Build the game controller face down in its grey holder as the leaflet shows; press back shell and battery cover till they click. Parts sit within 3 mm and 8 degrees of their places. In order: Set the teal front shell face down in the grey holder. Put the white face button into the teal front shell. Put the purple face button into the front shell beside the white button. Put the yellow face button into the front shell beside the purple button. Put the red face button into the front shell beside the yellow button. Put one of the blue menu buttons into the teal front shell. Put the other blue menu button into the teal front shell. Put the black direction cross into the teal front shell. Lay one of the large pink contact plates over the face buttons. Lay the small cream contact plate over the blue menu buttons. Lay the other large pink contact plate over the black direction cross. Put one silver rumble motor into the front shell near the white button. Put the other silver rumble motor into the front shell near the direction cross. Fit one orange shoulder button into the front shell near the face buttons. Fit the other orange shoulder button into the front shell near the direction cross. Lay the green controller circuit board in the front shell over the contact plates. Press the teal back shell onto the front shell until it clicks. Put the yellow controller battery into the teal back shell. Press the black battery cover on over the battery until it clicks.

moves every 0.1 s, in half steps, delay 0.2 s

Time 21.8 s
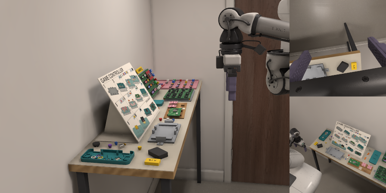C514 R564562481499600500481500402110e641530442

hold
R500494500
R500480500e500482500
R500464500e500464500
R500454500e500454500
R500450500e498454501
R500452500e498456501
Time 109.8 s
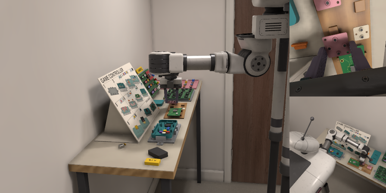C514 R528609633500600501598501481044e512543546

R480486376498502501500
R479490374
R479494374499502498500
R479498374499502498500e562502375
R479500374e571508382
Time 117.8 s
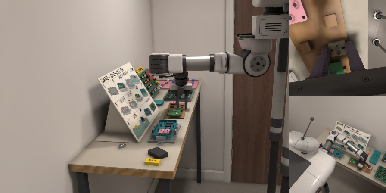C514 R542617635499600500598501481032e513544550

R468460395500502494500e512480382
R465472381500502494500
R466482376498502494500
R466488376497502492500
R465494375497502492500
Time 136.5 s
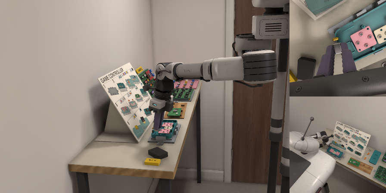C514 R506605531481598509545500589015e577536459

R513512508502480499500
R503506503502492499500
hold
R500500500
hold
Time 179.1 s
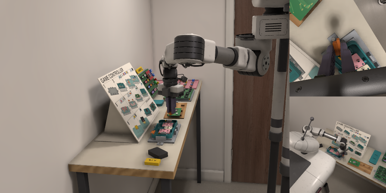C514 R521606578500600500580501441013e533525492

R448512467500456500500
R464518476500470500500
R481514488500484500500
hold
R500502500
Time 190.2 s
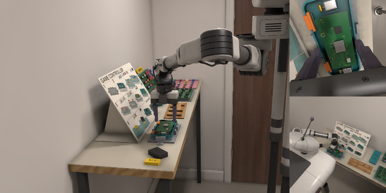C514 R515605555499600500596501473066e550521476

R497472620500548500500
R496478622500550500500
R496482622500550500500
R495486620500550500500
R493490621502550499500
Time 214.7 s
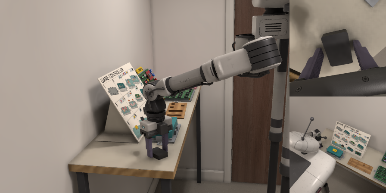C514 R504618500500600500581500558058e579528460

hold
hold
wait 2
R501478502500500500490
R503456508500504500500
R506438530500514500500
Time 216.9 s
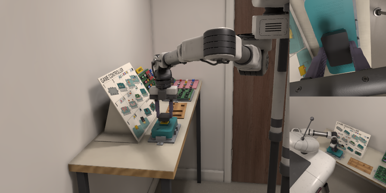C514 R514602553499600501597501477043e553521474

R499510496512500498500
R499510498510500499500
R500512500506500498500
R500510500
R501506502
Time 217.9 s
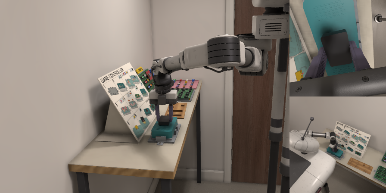C514 R514605553501600507597501477043e555525471

R499504498494500502500
hold
R500500500500500500500
hold
hold
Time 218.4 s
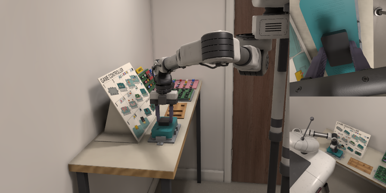C514 R514607553499600500597501477043e552523474

R500504500
R500510500
R500512500
R500516500
R500520500
R500522500
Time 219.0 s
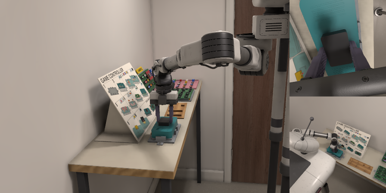C514 R514607553499600500597501477043e552523474

R500526500
R500528500
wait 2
R500520500
R500512500
R500506500
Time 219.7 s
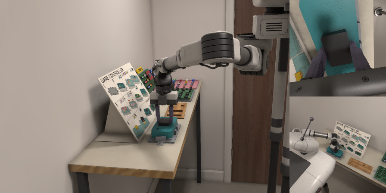C514 R514607553499600500597501477043e551524474

R500502500500500500511
hold
R500500500
hold
hold
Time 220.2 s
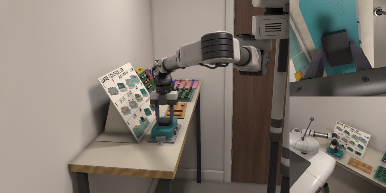C514 R514607553500600500597501477053e551523474

hold
R500488500
R500470500500500500531
R504448499
R508430497
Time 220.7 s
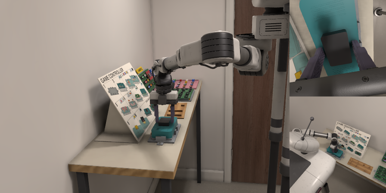C514 R514606553499600500597501477054e552523474

R520420495e530484488
R535420492e536502477
R550430487e546496475
R560444483
R555464487
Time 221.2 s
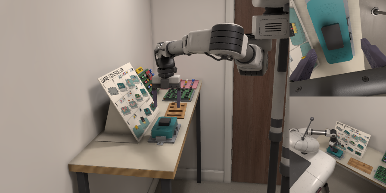C514 R518588552499600501597501477085e559518471

R541480490
R521494495
hold
hold
hold
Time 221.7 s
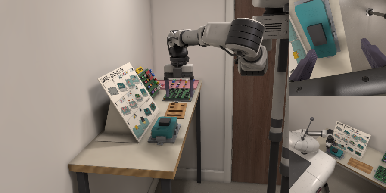C514 R530579549499600501597501477085e569515467

hold
hold
hold
hold
hold
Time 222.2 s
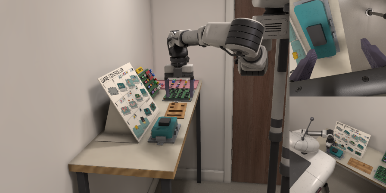C514 R530579549499600501597501477085e569516467

hold
hold
hold
hold
hold
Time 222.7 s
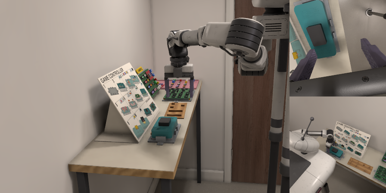C514 R530579549499600501597501477085e569516467

done
